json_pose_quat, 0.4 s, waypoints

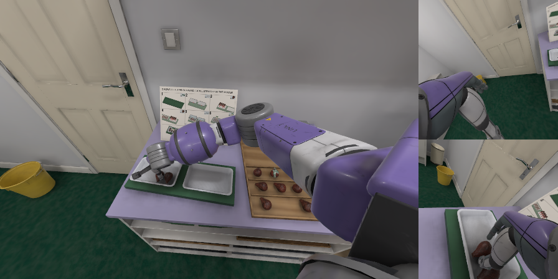R 560 -70 836, -1 1 -100, 100 1 0, 25, tips 14 19 124, 15 75 126, 7 44 73, -10 41 64. L 349 471 1181, 0 0 -100, -100 0 0, 96, tips 15 12 123, 21 -106 124, 4 -106 125, -13 -107 122. Base. Head -34 42. Camera 139 -47 1359, 61 -42 -68, -56 -83 0
{"right": {"position": [0.560, -0.070, 0.836], "rotation": [0.005, -0.703, -0.711, -0.001], "gripper": 0.025, "thumb": [0.014, 0.019, 0.124], "index": [0.015, 0.075, 0.126], "middle": [0.007, 0.044, 0.073], "ring": [-0.010, 0.041, 0.064]}, "left": {"position": [0.349, 0.471, 1.181], "rotation": [0.000, -0.707, 0.707, -0.002], "gripper": 0.096, "thumb": [0.015, 0.012, 0.123], "index": [0.021, -0.106, 0.124], "middle": [0.004, -0.106, 0.125], "ring": [-0.013, -0.107, 0.122]}, "base": [0.000, 0.000, 0.000], "head": [-0.600, 0.741]}

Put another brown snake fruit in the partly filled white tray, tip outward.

{"right": {"position": [0.564, -0.102, 0.886], "rotation": [0.004, -0.744, -0.668, -0.003], "middle": [0.007, 0.044, 0.074], "ring": [-0.010, 0.041, 0.066]}, "head": [-0.598, 0.741]}
